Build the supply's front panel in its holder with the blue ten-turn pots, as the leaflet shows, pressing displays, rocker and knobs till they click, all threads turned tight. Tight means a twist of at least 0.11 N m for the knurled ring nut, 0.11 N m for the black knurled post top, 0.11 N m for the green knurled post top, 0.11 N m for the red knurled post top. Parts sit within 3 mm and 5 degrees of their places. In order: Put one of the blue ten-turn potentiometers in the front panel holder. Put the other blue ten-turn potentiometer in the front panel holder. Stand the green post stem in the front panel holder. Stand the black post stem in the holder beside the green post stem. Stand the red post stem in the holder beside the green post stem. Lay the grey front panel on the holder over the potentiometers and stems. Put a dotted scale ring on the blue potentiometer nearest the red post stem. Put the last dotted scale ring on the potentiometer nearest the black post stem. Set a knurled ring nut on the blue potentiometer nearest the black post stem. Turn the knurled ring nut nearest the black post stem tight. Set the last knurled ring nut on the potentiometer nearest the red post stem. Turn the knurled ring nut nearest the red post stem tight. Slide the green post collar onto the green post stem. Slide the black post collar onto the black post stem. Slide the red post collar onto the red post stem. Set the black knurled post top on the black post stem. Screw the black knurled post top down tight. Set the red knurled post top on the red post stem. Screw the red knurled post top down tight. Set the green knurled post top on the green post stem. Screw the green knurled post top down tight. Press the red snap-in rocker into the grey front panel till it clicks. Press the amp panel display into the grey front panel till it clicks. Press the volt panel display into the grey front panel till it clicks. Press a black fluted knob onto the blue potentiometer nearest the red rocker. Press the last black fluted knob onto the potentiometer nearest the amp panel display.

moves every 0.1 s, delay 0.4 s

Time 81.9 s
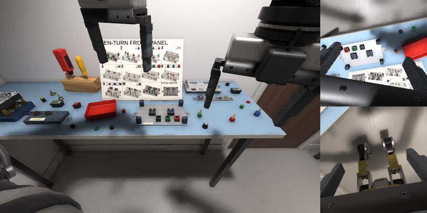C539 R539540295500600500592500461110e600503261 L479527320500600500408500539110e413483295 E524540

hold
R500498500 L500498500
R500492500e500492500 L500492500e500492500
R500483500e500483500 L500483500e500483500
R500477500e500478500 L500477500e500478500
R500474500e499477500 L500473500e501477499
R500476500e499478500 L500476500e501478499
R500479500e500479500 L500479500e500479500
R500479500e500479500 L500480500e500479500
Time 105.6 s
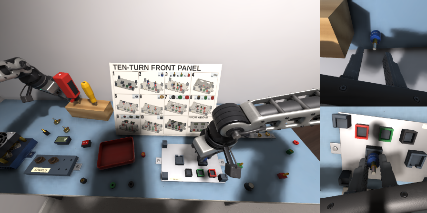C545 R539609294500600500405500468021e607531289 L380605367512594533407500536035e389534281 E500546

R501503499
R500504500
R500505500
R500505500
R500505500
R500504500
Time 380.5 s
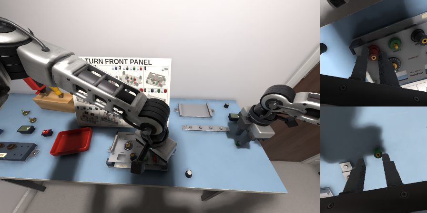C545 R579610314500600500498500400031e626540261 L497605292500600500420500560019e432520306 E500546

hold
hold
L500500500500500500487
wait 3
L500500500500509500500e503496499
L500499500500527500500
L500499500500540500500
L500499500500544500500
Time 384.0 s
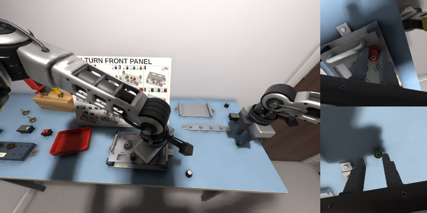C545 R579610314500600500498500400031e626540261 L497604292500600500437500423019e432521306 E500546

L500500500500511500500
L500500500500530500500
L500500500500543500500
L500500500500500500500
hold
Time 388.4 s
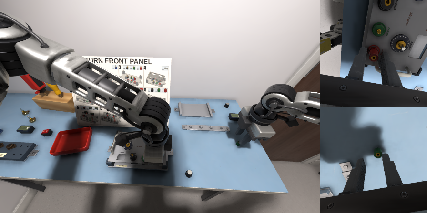C545 R579610314500600500498500400031e626540261 L497604292500600500500500600019e433518306 E500546

L500500500500445500500
L500500500500445500500e500501500
L500500500500444500500
L501500500500444500500
L500500500500445500500
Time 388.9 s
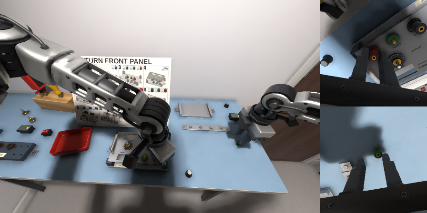C545 R579610314500600500498500400031e626540261 L497604292500600499416500555019e432520306 E500546

L500500500500445500500e500501500
L500500500500445500500
L500500500500457500500
L500500500500479500500
hold
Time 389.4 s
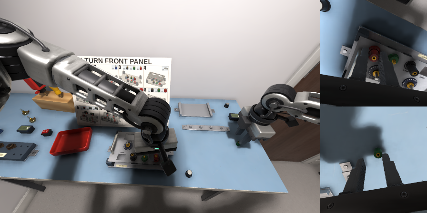C545 R579610314500600500498500400031e626540261 L497604292500600499406500465019e432521306 E500546

hold
L500500500500500500487
hold
hold
hold
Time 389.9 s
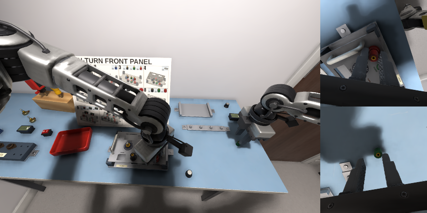C545 R579610314500600500498500400031e626540261 L497604292500600499434500425019e432521306 E500546

L500500500500504500500
L500500500500523500500
L500500500500544500500
L500500500500554500500e501495500
L500500500500482500500
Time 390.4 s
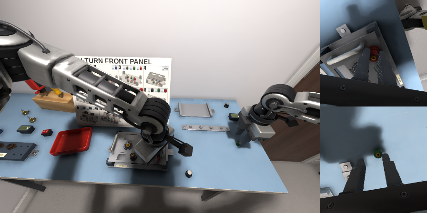C545 R579610314500600500498500400031e626540261 L497604292500600499429500429014e432521306 E500546

hold
hold
hold
hold
L500500500500518500500
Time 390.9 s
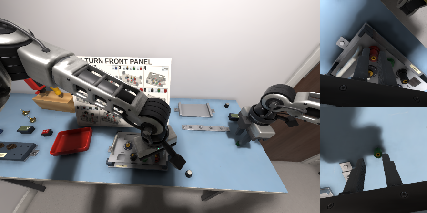C545 R579610314500600500498500400031e626540261 L497604292500600499422500437014e432521306 E500546

L500500500500537500500
L500500500500545500500
L500500500500545500500
L500500500500544500500
L500500500500544500500
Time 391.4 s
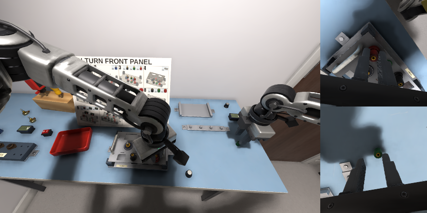C545 R579610314500600500498500400031e626540261 L497604292500600499409500459015e432521306 E500546

L501500500500544500500
L501500500500542500500e502496500
L501500500500526500500
L501500500500510500500
hold
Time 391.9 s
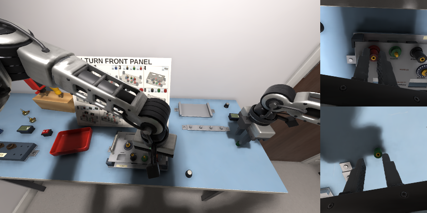C545 R579610314500600500498500400031e626540261 L497604292500600500411500546015e432521306 E500546

hold
L500500500500500500510
L500500500500500500505
hold
L500500500
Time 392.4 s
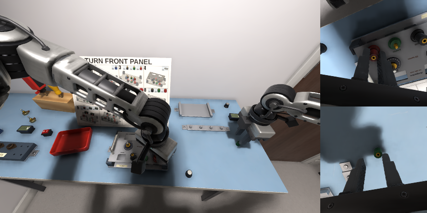C545 R579610314500600500498500400031e626540261 L497604292500600500420500560014e433520306 E500546

hold
hold
L500500499500500500487
hold
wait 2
L500500499499509500500
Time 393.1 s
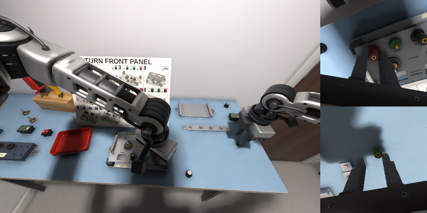C545 R579610314500600500498500400031e626540261 L497604292500600500420500560015e433520306 E500546

L500500499499527500500
L500500500500540499500
L501500500500544499500
L501500500500545500500e502496500
L501500500500545500500
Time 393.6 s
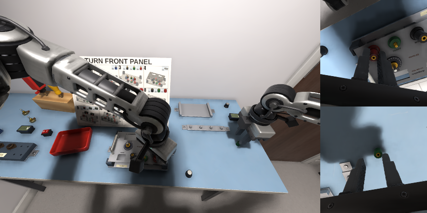C545 R579610314500600500498500400031e626540261 L497604292500600499432500573014e433520306 E500546

L500500499500535500510
L500500499500517500504
L500500500501492500500
L500500501501465500500
L500500500500449500500e500501500
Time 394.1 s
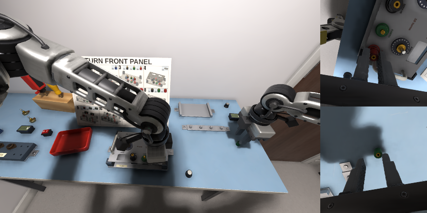C545 R579610314500600500498500400031e626540261 L497604292500600499502501600019e433519306 E500546

L500500500500445500500
L500500500500444500500
L500500500500444499500
L500500500500444499500e498501500
L500500500500444500500
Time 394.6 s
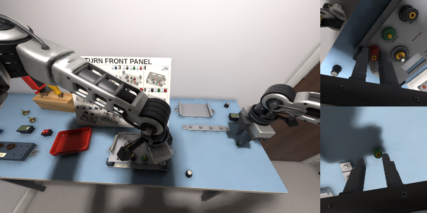C545 R579610314500600500498500400031e626540261 L497604292500600500436500577019e433519306 E500546

L500500500500444500500
L500500500500445500500
L499500501500444500500e498502500
L500500500500444500500
L500500500500457499500
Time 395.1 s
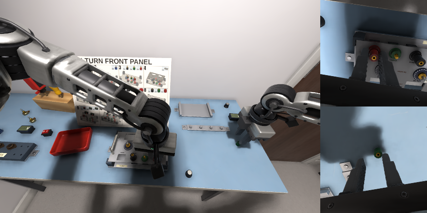C545 R579610314500600501498501400031e626540261 L497604292500600500400500493019e432521306 E500546

L500500500500479499500
hold
hold
L500500500500500500487
hold
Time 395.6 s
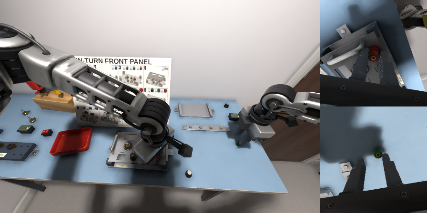C545 R579610314500600500498500400031e626540261 L497604292501600500436500423019e431523306 E500546

hold
hold
L500500500500504500500
L500500500500520500500
L500500500500538500500
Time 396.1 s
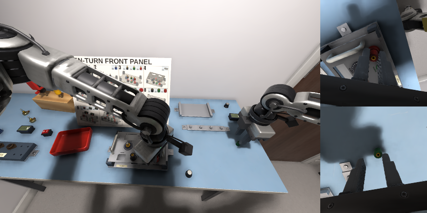C545 R579610314500600500498500400031e626540261 L497604292501600500437500422014e431523306 E500546

L500500500500546500500e502494500
L500500500500546500500
L500500500500482500500
hold
hold
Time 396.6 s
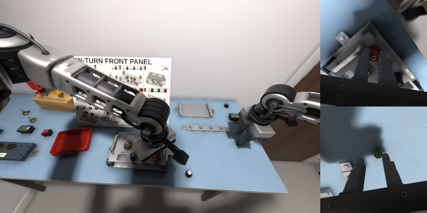C545 R579610314500600500498500400031e626541261 L497605292501600500406500467015e431522306 E500546

hold
hold
L500500500500523500500
L500500500500545500500
L500500500500554500500
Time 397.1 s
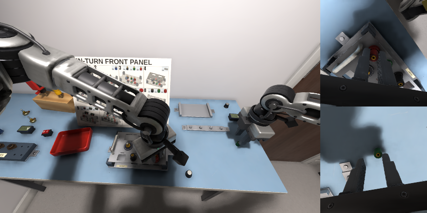C545 R579610314500600500498500400031e626540261 L497605292501600500417500445014e431522306 E500546

L500500500500554500500
L500500500500554500500
L500500500501550500500
L500500500501532500500
L500500500500512500500
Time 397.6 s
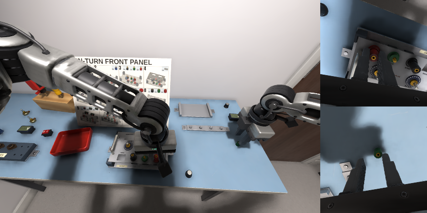C545 R579610314500600500498500400031e626540261 L497605292500600499403501523015e432522306 E500546

hold
hold
L500500500500500500510
L500500500500500500504
hold
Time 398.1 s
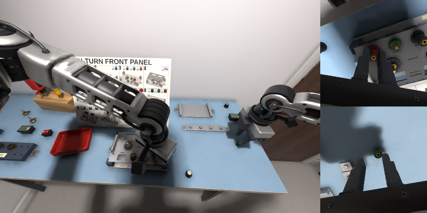C545 R579610314500600500498500400031e626540261 L497605292500600500419500558014e432521306 E500546

hold
hold
hold
L500500500500500500488
hold
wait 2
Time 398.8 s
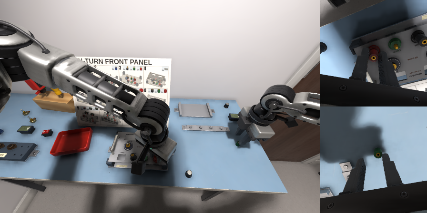C545 R579610314500600500498500400031e626540261 L497605292500600500419500558018e432521306 E500546

L500500500500510500500
L500500500500528500500
L501500500500541500500e501496500
L501500500500545500500
L500500500500546500500
L500500499500546500500
